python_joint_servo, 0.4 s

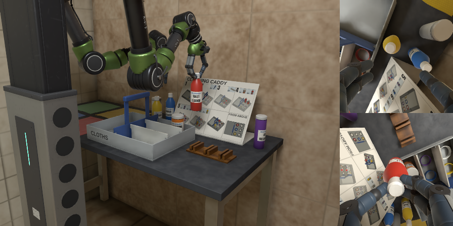R joints -9 6 124 -17 -93 -160, 511 -187 315, 0 -1 -100, -95 30 0, 15, tips 0 -19 145, 12 14 146, -12 12 146. L joints -20 16 96 -25 -81 -143, 594 82 242, 0 -1 -100, 94 35 0, 76, tips 0 47 145, 12 -46 146, -12 -46 146. Torso joints 816. Base. Camera -562 -895 489, 75 60 -26, 63 -78 0
right.servo_j([-0.157, 0.108, 2.159, -0.298, -1.618, -2.792])
right.gripper.move(0.015)
right.move_thumb(0.000, -0.019, 0.145)
right.move_index(0.012, 0.014, 0.146)
right.move_middle(-0.012, 0.012, 0.146)
left.servo_j([-0.349, 0.288, 1.681, -0.430, -1.413, -2.490])
left.gripper.move(0.076)
left.move_thumb(0.000, 0.047, 0.145)
left.move_index(0.012, -0.046, 0.146)
left.move_middle(-0.012, -0.046, 0.146)
torso.move(0.816)
base.move(0.000, 0.000, 0.000)

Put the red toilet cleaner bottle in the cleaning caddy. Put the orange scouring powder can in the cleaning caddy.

right.servo_j([-0.374, 0.093, 2.176, -0.330, -1.639, -2.750])
right.gripper.move(0.000)
right.move_thumb(0.000, 0.001, 0.136)
right.move_index(0.012, -0.006, 0.137)
right.move_middle(-0.012, -0.005, 0.138)
left.servo_j([-0.189, 0.355, 1.560, -0.421, -1.349, -2.496])
left.gripper.move(0.077)
